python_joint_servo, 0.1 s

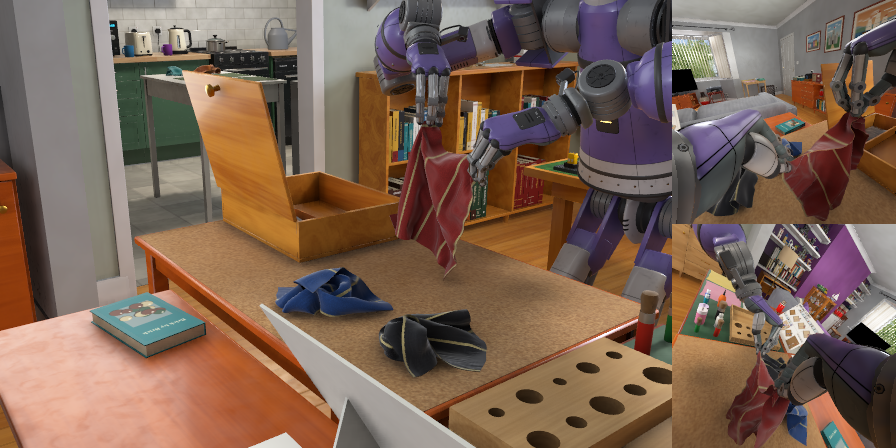R joints 82 45 -48 122 72 -71 9, 461 -52 1063, 10 14 -99, 54 83 17, 0, tips 12 43 123, 20 51 126, 4 56 124, -12 48 121. L joints 104 63 -98 126 34 -30 89, 480 73 998, 8 -56 -83, -96 19 -22, 0, tips 13 -43 124, 22 -49 125, 4 -48 126, -13 -47 122. Torso joints 454. Base. Camera 1264 825 1239, -53 -79 -30, -83 56 -1
right.servo_j([1.423, 0.791, -0.832, 2.131, 1.264, -1.231, 0.153])
right.gripper.move(0.000)
right.move_thumb(0.012, 0.043, 0.123)
right.move_index(0.020, 0.051, 0.126)
right.move_middle(0.004, 0.056, 0.124)
right.move_ring(-0.012, 0.048, 0.121)
left.servo_j([1.809, 1.094, -1.709, 2.198, 0.592, -0.531, 1.554])
left.gripper.move(0.000)
left.move_thumb(0.013, -0.043, 0.124)
left.move_index(0.022, -0.049, 0.125)
left.move_middle(0.004, -0.048, 0.126)
left.move_ring(-0.013, -0.047, 0.122)
torso.move(0.454)
base.move(0.000, 0.000, 0.000)

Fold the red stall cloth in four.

right.servo_j([1.432, 0.791, -0.835, 2.096, 1.357, -1.243, 0.019])
right.move_thumb(0.018, 0.068, 0.111)
right.move_index(0.019, 0.031, 0.116)
right.move_middle(0.005, 0.051, 0.121)
left.servo_j([1.935, 1.101, -1.805, 2.235, 0.650, -0.550, 1.441])
left.move_thumb(0.018, -0.071, 0.110)
left.move_index(0.019, -0.031, 0.117)
left.move_middle(0.005, -0.039, 0.121)
